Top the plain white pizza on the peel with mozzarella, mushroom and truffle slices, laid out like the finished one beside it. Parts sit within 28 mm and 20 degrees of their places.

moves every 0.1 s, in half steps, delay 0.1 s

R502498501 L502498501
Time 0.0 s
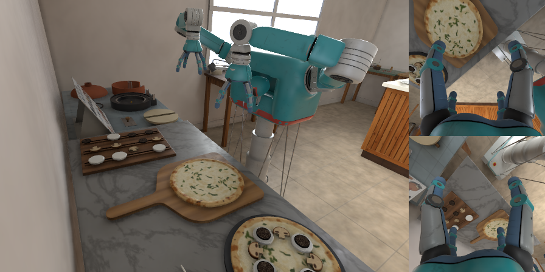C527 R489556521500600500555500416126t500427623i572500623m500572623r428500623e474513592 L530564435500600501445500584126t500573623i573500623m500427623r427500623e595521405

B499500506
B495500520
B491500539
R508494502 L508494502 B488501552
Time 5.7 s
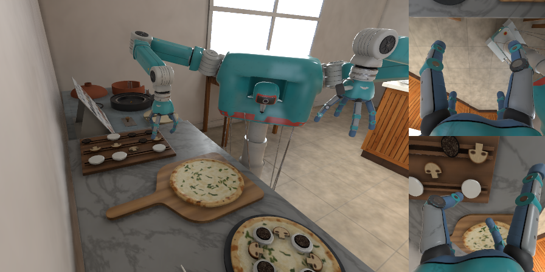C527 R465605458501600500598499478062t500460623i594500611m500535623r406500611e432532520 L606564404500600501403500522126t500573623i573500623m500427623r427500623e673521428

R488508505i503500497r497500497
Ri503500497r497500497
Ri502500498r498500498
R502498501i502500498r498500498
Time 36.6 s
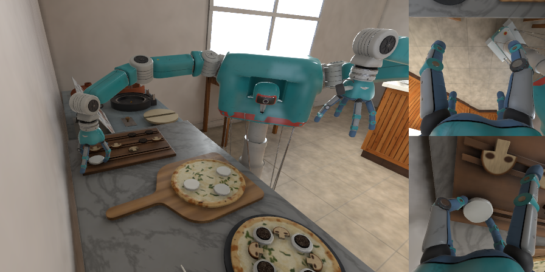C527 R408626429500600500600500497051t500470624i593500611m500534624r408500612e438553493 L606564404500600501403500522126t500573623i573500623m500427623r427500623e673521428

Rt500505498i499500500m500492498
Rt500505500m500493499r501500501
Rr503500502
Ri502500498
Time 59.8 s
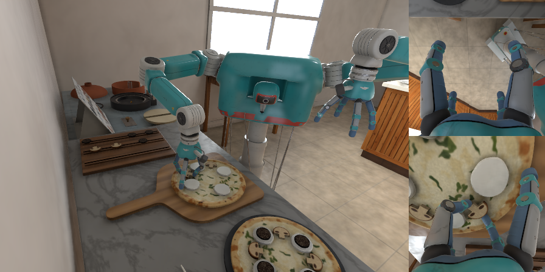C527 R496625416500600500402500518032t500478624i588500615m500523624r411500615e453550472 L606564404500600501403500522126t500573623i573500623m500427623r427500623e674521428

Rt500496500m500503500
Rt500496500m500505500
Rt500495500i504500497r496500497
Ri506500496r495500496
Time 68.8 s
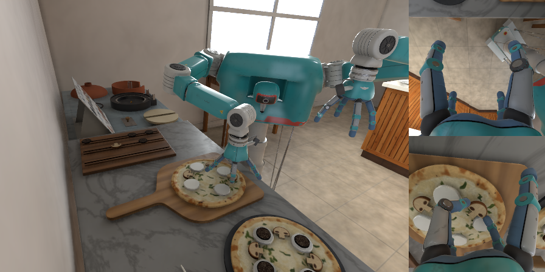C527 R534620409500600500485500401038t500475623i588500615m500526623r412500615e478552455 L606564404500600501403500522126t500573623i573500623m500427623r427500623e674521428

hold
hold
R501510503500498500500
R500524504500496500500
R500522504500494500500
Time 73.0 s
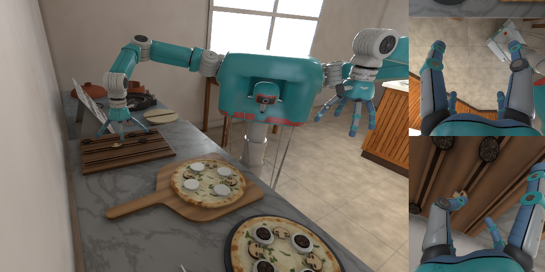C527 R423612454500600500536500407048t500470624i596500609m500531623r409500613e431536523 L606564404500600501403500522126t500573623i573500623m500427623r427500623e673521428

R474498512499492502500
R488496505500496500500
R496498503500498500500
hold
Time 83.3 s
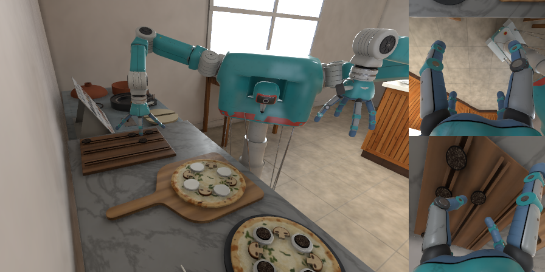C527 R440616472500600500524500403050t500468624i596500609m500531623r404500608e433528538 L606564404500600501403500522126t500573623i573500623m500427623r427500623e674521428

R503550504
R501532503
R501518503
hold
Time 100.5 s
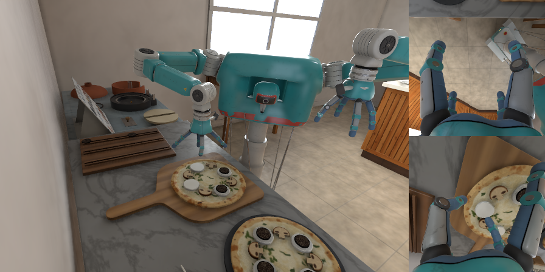C527 R502612439500600500514500401050t500468624i596500608m500531623r404500608e446544480 L606564404500600501403499522126t500573623i573500623m500427623r427500623e674521428

R404498560
R404498560
R404498560
R407498559
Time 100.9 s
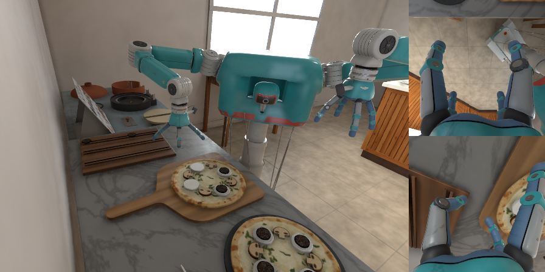C527 R481612451500600500514500401050t500468624i596500608m500531623r404500608e435540502 L606564404500600501403500522126t500573623i573500623m500427623r427500623e673521428

R407496559
R404496560
R404496560
R405498558
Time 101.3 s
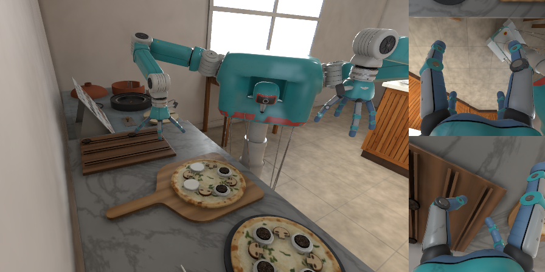C527 R460612464500600500514500401050t500468624i596500608m500531623r404500608e431533524 L606564404500600501403500522126t500573623i573500623m500427623r427500623e673521428

R405498558
R405496558
R408496557
R416498555
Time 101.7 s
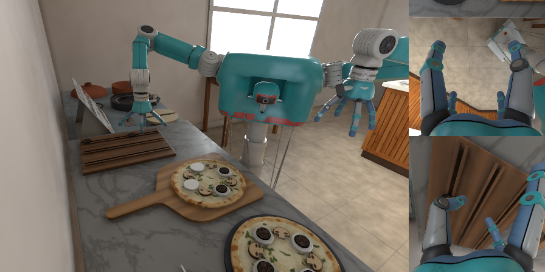C527 R439612477500600500514500401050t500468624i596500608m500531623r404500608e434527541 L606564404500600501403500522126t500573623i573500623m500427623r427500623e673521428

R435498542
R455496529
R474496516
R489498508
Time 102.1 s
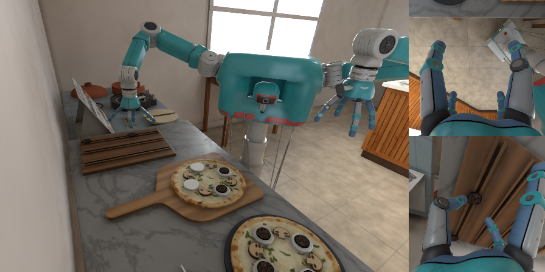C527 R426612485500600500514500401050t500468624i596500608m500531623r404500608e436523548 L606564404500600501403500522126t500573623i573500623m500427623r427500623e673521428

R496498503
hold
R500498500
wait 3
R500526500
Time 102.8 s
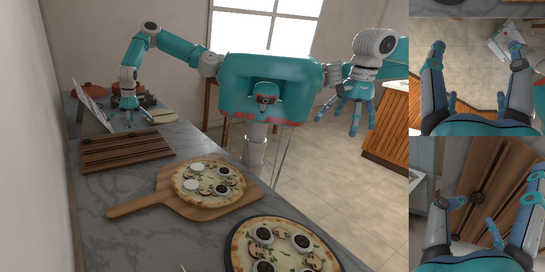C527 R425612485500600500514500401050t500468624i596500608m500531623r404500608e437523548 L606564404500600501403500522126t500573623i573500623m500427623r427500623e673521428

R498552499
R498558499
R498550499
R500534500
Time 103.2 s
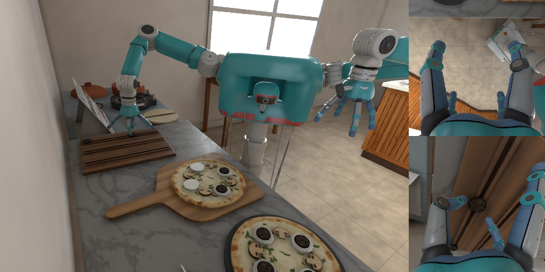C527 R425623485500600500514500401050t500468624i596500608m500531623r404500608e435526545 L606564404500600501403500522126t500573623i573500623m500427623r427500623e673521428

R502518501
hold
R499500502
hold
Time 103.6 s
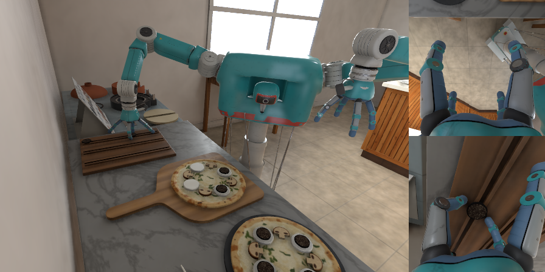C527 R425627485500600500514500401050t500468624i596500608m500531623r404500608e433528542 L606564404500600501403500522126t500573623i573500623m500427623r427500623e673521428

Rt500510500m500491500
Rt500513500m500487500
Rt500513500m500487500
Rt500504498i499500501m500495498r500500501
Ri496500503m500495497r502500502
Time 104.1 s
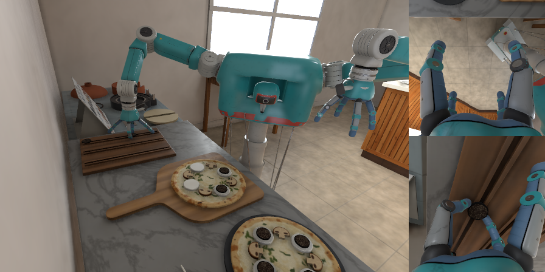C527 R425627485500600500514500401034t500478624i596500608m500524624r404500608e433528542 L606564404500600501403500522126t500573623i573500623m500427623r427500623e673521428

Ri495500504r503500503
Ri495500504m500496498r505500504
Rm500497499r505500504
Ri497500503
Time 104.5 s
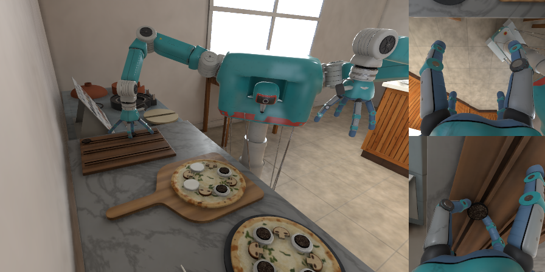C527 R425627485500600500514500401033t500477623i592500612m500523623r406500611e433528542 L606564404500600501403500522126t500573623i573500623m500427623r427500623e673521428

Ri497500502r503500503
hold
R502490501i499500500
R502480501i499500500r499500499
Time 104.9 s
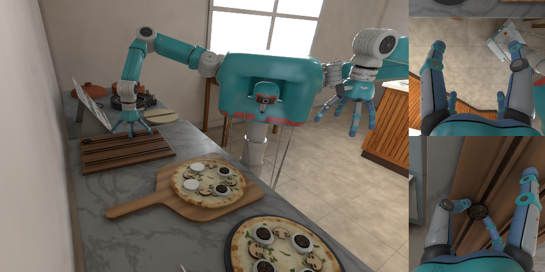C527 R425627485500600500514500401033t500477623i588500615m500524623r410500614e433528542 L606564404500600501403500522126t500573623i573500623m500427623r427500623e673521428

R506462496
R512442488500498500500
R528440469i501500500r501500500
R550452447
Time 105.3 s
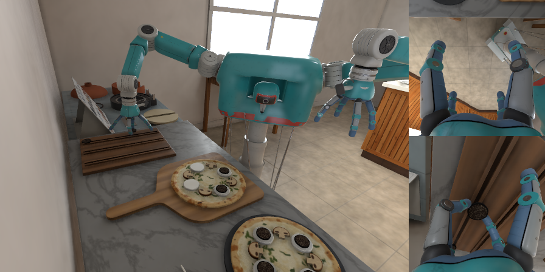C527 R426619484500600500514500401033t500477623i587500615m500524623r410500614e435526545 L606564404500600501403500522126t500573623i573500623m500427623r427500623e673521428

R565470430
R572486421e485524435
R573496420
R573496420
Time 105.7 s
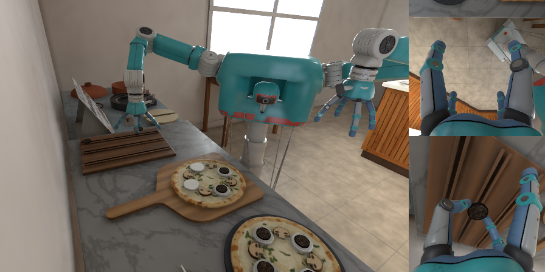C527 R439613469500600500514500401033t500477623i589500615m500524623r411500614e432529536 L606564404500600501403500522126t500573623i573500623m500427623r427500623e673521428

R573498422
R573498422
R573498422
R573498422
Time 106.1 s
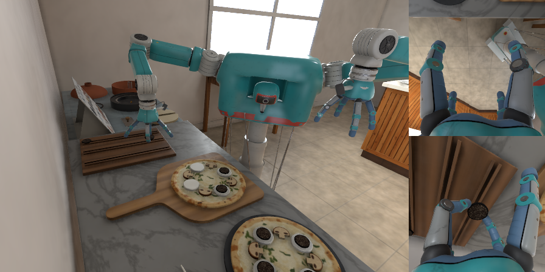C527 R455612452500600500515500401033t500477623i589500615m500524623r411500614e431535517 L606564404500600501403500522126t500573623i573500623m500427623r427500623e673521428

R573496420
R572496421e536516404
R573498422
R573498422
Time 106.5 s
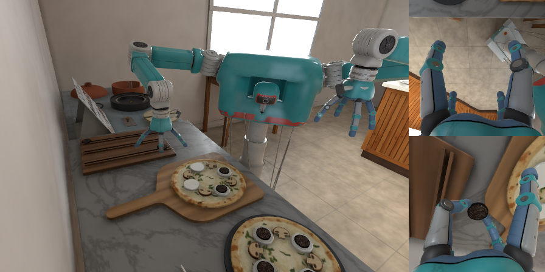C527 R470612434500600501514501401033t500477623i589500615m500524623r411500614e437540496 L606564404500600500403500522126t500573623i573500623m500427623r427500623e673521428

R573496422
R573496422
R571500423
R570504425
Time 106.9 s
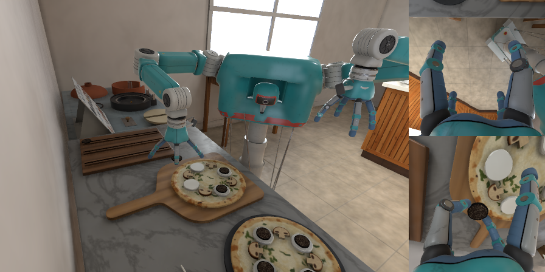C527 R486612417500600501514501401033t500477623i589500615m500524623r411500614e448544477 L606564404500600500403500522126t500573623i573500623m500427623r427500623e673522428

R558512439
R537520460
R519520480
R507512495
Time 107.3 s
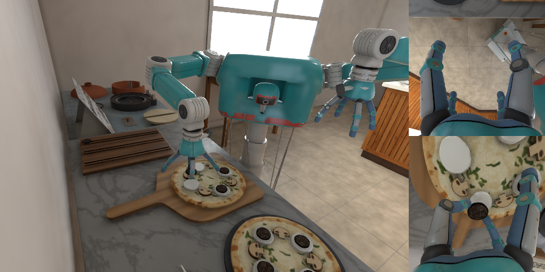C527 R499615403500600501515501401033t500477623i589500615m500524623r411500614e461549465 L606564404500600501403500522126t500573623i573500623m500427623r427500623e673522428

R502504501
R499500502
hold
hold
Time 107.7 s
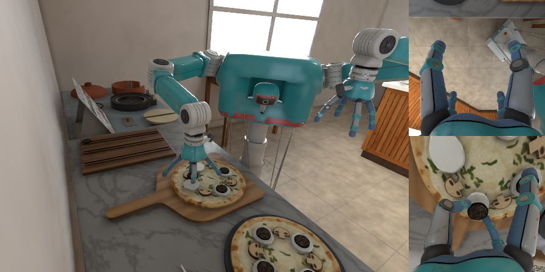C527 R499618402500600500515500401033t500477623i589500615m500524623r411500614e463550464 L606564404500600501403500522126t500573623i573500623m500427623r427500623e673522428

R499512502e503502499
R497524501
R497522501
R499514502t500502500m500497499r500500501
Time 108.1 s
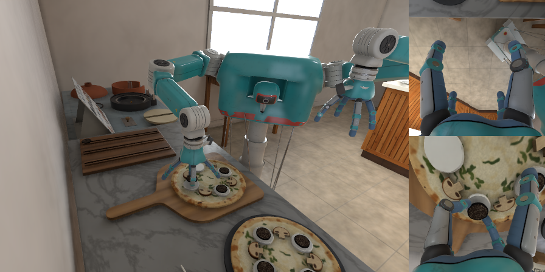C527 R499621402500600500514500401033t500477623i589500615m500524623r411500614e463551464 L606564404500600501403499522126t500573623i573500623m500427623r427500623e674521428

R500504500t500501500m500499500
Rt500499500m500501500r501500500
Rt500498500m500502500r499500499
Rt500497500m500504500r500500499
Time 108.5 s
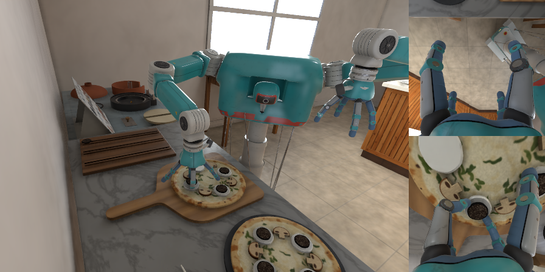C527 R499623402500600500515500401035t500476623i589500615m500524623r411500615e463552464 L606564404500600501403500522126t500573623i573500623m500427623r427500623e674521428

Rt500496500m500504500r499500499
Rr498500498
hold
hold
Rt500499500i504500497r494500496
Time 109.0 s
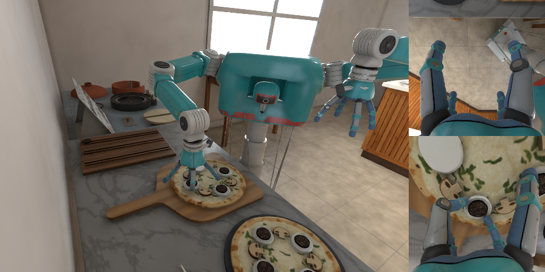C527 R499623402500600500515500401043t500472623i589500615m500528623r415500617e463552464 L606564404500600501403500522126t500573623i573500623m500427623r427500623e674521428

Ri506500496
Ri506500495r494500495
R499494502r495500496
R499484502i503500498
